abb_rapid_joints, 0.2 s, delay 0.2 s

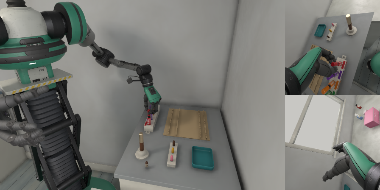R joints 0 0 4 121 36 -40 80, 535 -148 435, 59 79 17, 79 -53 -30, 96, tips 15 -12 123, 21 106 124, 4 106 125, -13 107 122, -28 104 102. L joints -21 40 13 107 43 -70 -6, 334 402 116, -27 4 -96, -96 12 27, 15, tips 16 -32 124, 24 -62 125, 6 -63 125, -10 -43 56, -22 -42 51. Torso joints 445. Base. Camera 931 -231 610, -65 64 -42, 71 70 -4
T_ROB_R: MoveAbsJ [0.1,-0.3,3.8,121.2,35.9,-39.9,80.0], vmax, fine, tool0;
T_ROB_R: g_MoveTo 96.0;
T_ROB_R: Set_thumb [15.0,-12.0,123.1];
T_ROB_R: Set_index [21.1,105.6,124.2];
T_ROB_R: Set_middle [4.0,106.2,125.3];
T_ROB_R: Set_ring [-12.5,106.7,121.6];
T_ROB_R: Set_little [-28.1,104.4,102.2];
T_ROB_L: MoveAbsJ [-20.6,39.6,12.7,107.5,43.3,-69.5,-6.0], vmax, fine, tool0;
T_ROB_L: g_MoveTo 14.9;
T_ROB_L: Set_thumb [16.0,-32.4,124.3];
T_ROB_L: Set_index [24.1,-62.0,125.1];
T_ROB_L: Set_middle [5.9,-62.7,125.2];
T_ROB_L: Set_ring [-10.0,-43.0,55.8];
T_ROB_L: Set_little [-21.8,-41.6,50.6];
Set_torso [445.4];
Set_base [0.0,0.0,0.0];

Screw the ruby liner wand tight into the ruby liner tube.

T_ROB_L: MoveAbsJ [-15.4,22.4,13.8,111.8,9.6,-84.9,45.7], vmax, fine, tool0;
T_ROB_L: g_MoveTo 20.9;
T_ROB_L: Set_thumb [14.9,-28.8,124.3];
T_ROB_L: Set_index [24.2,-64.3,125.1];
T_ROB_L: Set_middle [6.0,-65.1,125.2];
T_ROB_L: Set_ring [-10.0,-40.8,61.5];
T_ROB_L: Set_little [-21.8,-40.0,55.2];
Set_base [0.1,0.1,0.0];
